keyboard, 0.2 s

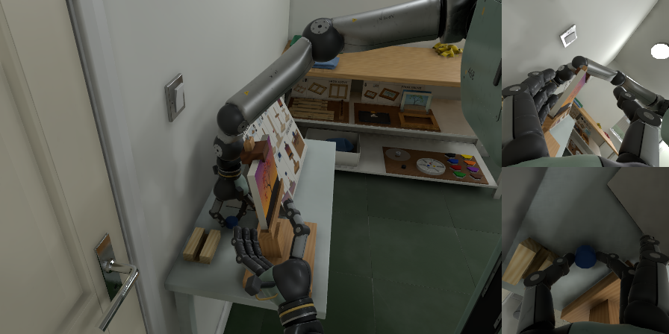R -52 693 808, 0 100 0, 84 0 54, 29, tips 0 -25 144, 23 85 142, 0 22 146, -23 87 142. L 31 461 526, -28 -41 87, 71 -70 -10, 90, tips 0 55 145, 23 -53 147, 0 -53 147, -23 -52 147. Base. Camera 727, 0 54 84, 100 0 0

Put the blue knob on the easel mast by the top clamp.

R> a3 r34 s2 k2 j3 x15
